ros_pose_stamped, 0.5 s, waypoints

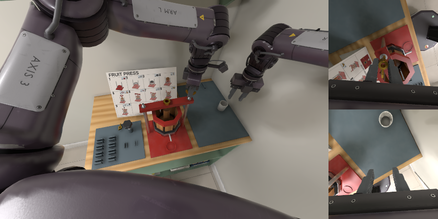R 589 -253 269, 0 0 -100, -8 -100 0, 40. L 525 -29 325, 0 0 -100, -99 10 0, 20. Base. Head 11 54. Camera 129 12 730, 57 11 -82, 19 -98 0
right_pose: {position: {x: 0.5888, y: -0.2526, z: 0.2688}, orientation: {x: -0.999, y: 0.041, z: 0.000, w: 0.002}}
right_gripper: {position: 0.0396}
left_pose: {position: {x: 0.5246, y: -0.0289, z: 0.3245}, orientation: {x: -0.670, y: 0.742, z: 0.002, w: 0.001}}
left_gripper: {position: 0.0198}
base: {forward: 0.0000, left: 0.0000, turn_left: 0.000}
head: {pan: 0.196, tilt: 0.950}

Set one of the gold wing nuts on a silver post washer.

right_pose: {position: {x: 0.5888, y: -0.2526, z: 0.2688}, orientation: {x: -0.999, y: 0.041, z: 0.000, w: 0.001}}
left_pose: {position: {x: 0.5243, y: -0.0283, z: 0.3160}, orientation: {x: -0.670, y: 0.742, z: 0.007, w: -0.001}}
left_gripper: {position: 0.0098}
